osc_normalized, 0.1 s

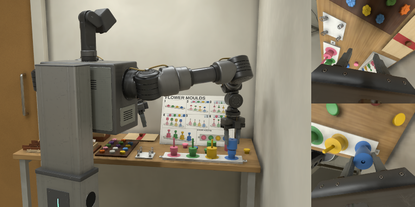R 528 -481 96, 0 0 -100, 70 -72 0, 49. L 537 4 142, 12 -22 -97, 88 47 0, 63. Base. Camera -1122 -854 574, 89 42 -17, 43 -90 -1

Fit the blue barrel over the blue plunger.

[0.006, 0.001, -0.007, 0.000, 0.000, 0.000, 0.19, 0.000, 0.000, 0.000, 0.000, 0.000, 0.000, -0.15, 0.000, 0.000, 0.000]
